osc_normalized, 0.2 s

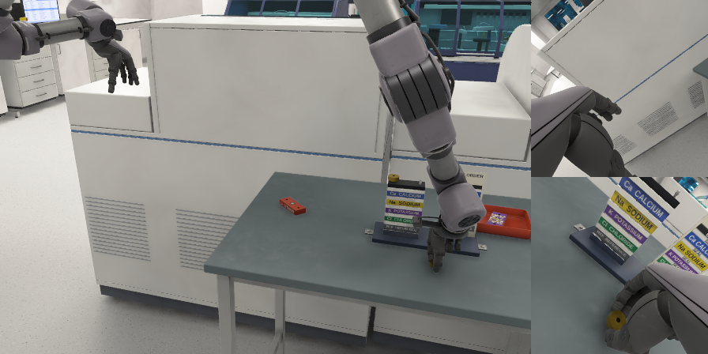R 238 -490 17, 0 0 -100, 100 7 0, 23, tips 15 28 124, 22 66 126, 5 66 126, -11 40 66, -27 38 59. L 397 395 360, 0 0 -100, -100 0 0, 96, tips 15 12 123, 26 -105 124, 5 -106 125, -16 -106 122, -40 -102 103. Base. Camera -785 -368 628, 89 26 -38, 27 -96 -1

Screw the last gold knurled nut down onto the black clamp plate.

[0.001, 0.000, 0.006, 0.000, 0.000, 0.014, 0.95, 0.012, 0.108, -0.036, -0.008, -0.049, -0.018, 0.000, -0.052, -0.024, 0.001, 0.000, -0.007, 0.000, 0.000, 0.000, 0.000, 0.000, 0.000, 0.000, 0.000, 0.000, -1.00, 0.000, 0.000, 0.000, 0.000, 0.000, 0.000, 0.000, 0.000, 0.000, 0.000, 0.000, 0.000, 0.000, 0.000, 0.000, 0.000, 0.000, 0.000]
